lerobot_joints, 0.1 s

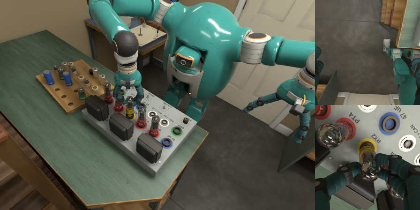R joints 111 43 -82 89 106 -85 -66, 479 -37 150, -2 2 -100, -70 71 3, 19, tips 0 -18 144, 12 18 146, -12 18 146. L joints 101 107 -64 114 -64 104 -56, 342 401 273, 0 0 -100, 0 -100 0, 126, tips 0 75 145, 12 -74 147, -12 -74 147. Torso joints 466. Base. Camera 824 298 650, -59 -35 -73, -61 79 11
{"right_j1.pos": 110.8, "right_j2.pos": 42.7, "right_j3.pos": -82.5, "right_j4.pos": 89.0, "right_j5.pos": 105.8, "right_j6.pos": -84.9, "right_j7.pos": -66.1, "right_grip.pos": 15, "right_thumb_x.pos": 0.0, "right_thumb_y.pos": -17.9, "right_thumb_z.pos": 144.5, "right_index_x.pos": 11.5, "right_index_y.pos": 18.3, "right_index_z.pos": 146.4, "right_middle_x.pos": -11.5, "right_middle_y.pos": 17.7, "right_middle_z.pos": 146.2, "left_j1.pos": 100.6, "left_j2.pos": 107.4, "left_j3.pos": -63.9, "left_j4.pos": 113.7, "left_j5.pos": -64.4, "left_j6.pos": 103.7, "left_j7.pos": -55.9, "left_grip.pos": 100, "left_thumb_x.pos": 0.0, "left_thumb_y.pos": 75.1, "left_thumb_z.pos": 145.4, "left_index_x.pos": 11.5, "left_index_y.pos": -74.0, "left_index_z.pos": 146.6, "left_middle_x.pos": -11.5, "left_middle_y.pos": -74.0, "left_middle_z.pos": 146.6, "t1.pos": 466.2, "forward.pos": 0.0, "left.pos": 0.0, "turn_left.pos": 0.0}

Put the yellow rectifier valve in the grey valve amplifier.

{"right_j1.pos": 110.6, "right_j2.pos": 43.0, "right_j3.pos": -82.4, "right_j4.pos": 89.3, "right_j5.pos": 105.6, "right_j6.pos": -84.5, "right_j7.pos": -66.0, "right_grip.pos": 3, "right_thumb_x.pos": 0.0, "right_thumb_y.pos": 8.6, "right_thumb_z.pos": 131.1, "right_index_x.pos": 11.5, "right_index_y.pos": -3.0, "right_index_z.pos": 137.6, "right_middle_x.pos": -11.5, "right_middle_y.pos": -3.0, "right_middle_z.pos": 137.4, "left_j1.pos": 100.5, "left_j2.pos": 107.4, "left_j3.pos": -63.9, "left_j4.pos": 113.7, "left_j5.pos": -64.4, "left_j6.pos": 103.7, "left_j7.pos": -56.0, "left_grip.pos": 100, "left_thumb_x.pos": 0.0, "left_thumb_y.pos": 75.1, "left_thumb_z.pos": 145.4, "left_index_x.pos": 11.5, "left_index_y.pos": -74.0, "left_index_z.pos": 146.6, "left_middle_x.pos": -11.5, "left_middle_y.pos": -74.0, "left_middle_z.pos": 146.6, "t1.pos": 466.3, "forward.pos": 0.1, "left.pos": 0.1, "turn_left.pos": 0.0}
